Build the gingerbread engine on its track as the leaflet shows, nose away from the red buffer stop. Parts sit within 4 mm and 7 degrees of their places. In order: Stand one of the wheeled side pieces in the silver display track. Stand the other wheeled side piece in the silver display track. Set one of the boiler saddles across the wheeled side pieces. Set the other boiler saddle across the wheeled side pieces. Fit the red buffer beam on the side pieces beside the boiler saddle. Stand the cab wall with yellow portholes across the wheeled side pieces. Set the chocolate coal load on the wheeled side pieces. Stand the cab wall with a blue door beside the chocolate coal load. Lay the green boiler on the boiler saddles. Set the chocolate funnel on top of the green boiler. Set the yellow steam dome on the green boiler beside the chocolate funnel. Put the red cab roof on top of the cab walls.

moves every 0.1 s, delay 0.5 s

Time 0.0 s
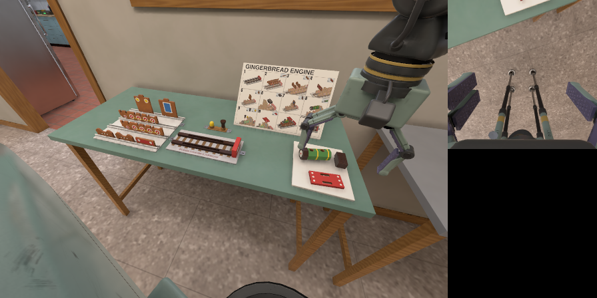C542 R555556311500600500581501442120e588533236 E535542

hold
B501502501
B505506505
B509512509
B514519515
B519525519
B523530523
B526535526
B528539529
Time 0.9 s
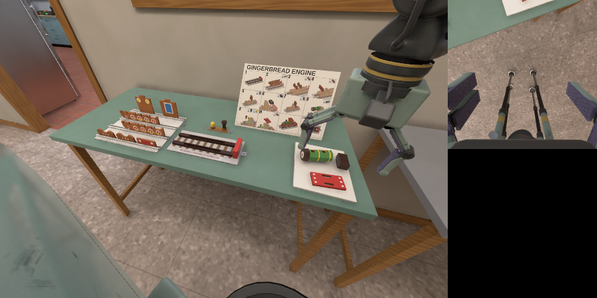C542 R555556311500600501581501442120e588533235 E535542

B530541531
B531543533
B532544534
B533545534
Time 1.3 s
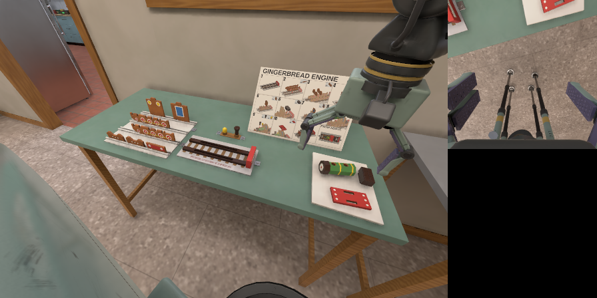C542 R555556311500600501581501442120e589533233 E535542

B532543533
B530541531
B528539530
B526536527
